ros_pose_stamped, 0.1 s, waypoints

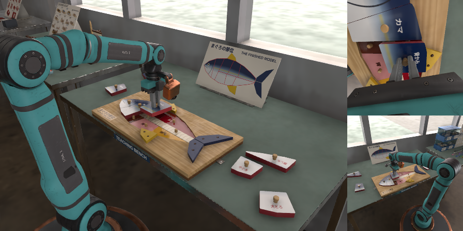R 530 0 74, 0 -1 -100, 99 -16 0, 15. Base. Camera -371 -709 663, 72 49 -49, 55 -83 -3
pose: {position: {x: 0.5304, y: -0.0003, z: 0.0738}, orientation: {x: 0.761, y: 0.648, z: -0.002, w: 0.002}}
gripper: {position: 0.0149}
base: {forward: 0.0000, left: 0.0000, turn_left: 0.000}

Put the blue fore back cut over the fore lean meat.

pose: {position: {x: 0.5303, y: -0.0004, z: 0.0679}, orientation: {x: 0.757, y: 0.653, z: 0.001, w: -0.002}}
gripper: {position: 0.0000}
base: {forward: 0.0002, left: -0.0001, turn_left: 0.000}
